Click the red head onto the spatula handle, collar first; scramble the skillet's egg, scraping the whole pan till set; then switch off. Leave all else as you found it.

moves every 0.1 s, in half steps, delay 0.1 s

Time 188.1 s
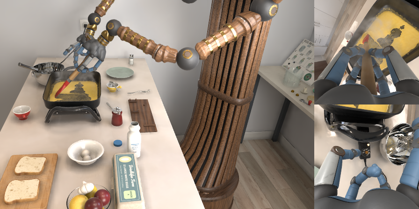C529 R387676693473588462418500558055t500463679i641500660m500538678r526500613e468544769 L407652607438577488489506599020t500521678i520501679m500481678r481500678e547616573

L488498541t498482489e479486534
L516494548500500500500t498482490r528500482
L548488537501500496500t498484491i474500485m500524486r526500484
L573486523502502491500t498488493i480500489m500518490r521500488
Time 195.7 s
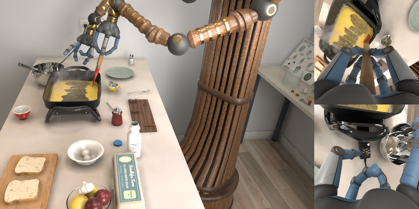C529 R387676693473588462418500558055t500463679i641500660m500538678r526500613e468544769 L433639642473596496493502600020t500521678i521501679m500481678r481500678e536604590

L505496494t498482489
Lt498482489
Lt498482489
Lt498482489
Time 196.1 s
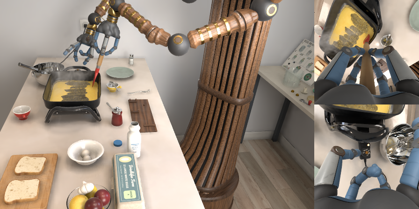C529 R387676693473588462418500558055t500463679i641500660m500538678r526500613e468543768 L433639641472596496493502600020t500521678i521501679m500481678r481500678e536605589

Lt498482489
L498504499498498506500t498482489
L488520496496498522500t498482489
L475534493494500534500t498482489
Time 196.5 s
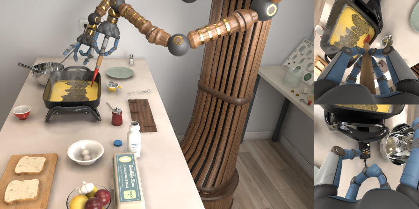C529 R387676693473588462418500558055t500463679i641500660m500538678r526500613e468543769 L431640641469595495492503600020t500521678i521501679m500481678r481500678e536605589

L459540491492500537500t498482489e521534486
L439540488493500535500t498482490
L418534485495500529500t498482489
L409524483496500522500t498482489
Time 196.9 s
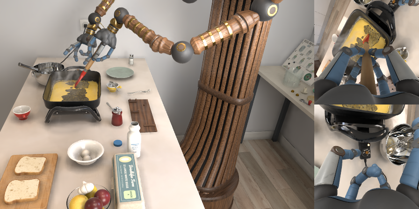C529 R388676693473588462418500558055t500463679i641500660m500538678r526500613e468543769 L419649638446584490491506599020t500521678i520501679m500481678r481500678e541613586

L415516483498500516500t498482489r530500480
L431510478499500512500t498482489e478468526
L457506464498500509500t498482489e487476507
L487502452t498482490r529500481
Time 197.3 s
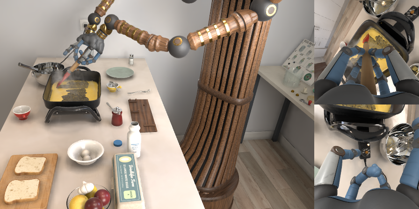C529 R387677693473588462418500558055t500463679i641500660m500538678r526500613e468544769 L401652634438577488490507599020t500520678i520501679m500481678r481500678e537608592

L517496452t498482490
L544492466502500497500t498482490m499526484r530500480
L566490493502500491500t498482490
L581484512501500488500t498482490e518520476
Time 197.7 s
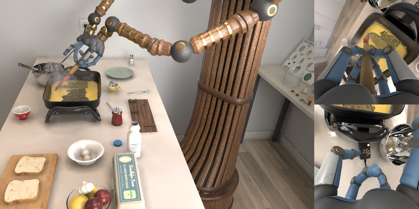C529 R387676693473588462418500558055t500463679i641500660m500538678r526500613e468543768 L406652625438578489490506599020t500520678i521501679m500480678r481500678e540611585

L594480522502500484500t498482490r529500481e516514479
L595472520503500477500t498482490e506502489
L584466519504500468500t498482490e488480503
L565464514506500462500t498482490e471460515
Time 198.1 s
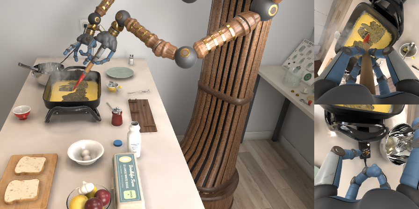C529 R388676693473588462418500558055t500463679i641500660m500538678r526500613e468544769 L425647629448585491491505599020t500520678i520501679m500480678r481500678e545616579

L545464510508500460500t498482489e459444524
L528468499506498462500t498482489i472500483r530500480
L514476478506498466500t498482489
L511484463504500478500t498482489
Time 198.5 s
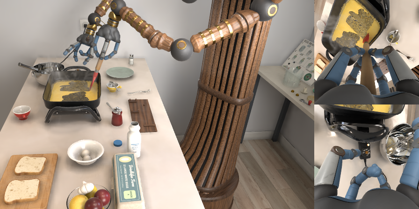C529 R387676693473588462418500558055t500463679i641500660m500538678r526500613e468544769 L434641630473596495492503600020t500520678i521501679m500480678r481500678e540608581

L516490457500500500500t498482490
L514500463497500518500t498482490
L498516476495500529500t498483490i473500484m500525485r528501482
L477530490493500535500t498483490
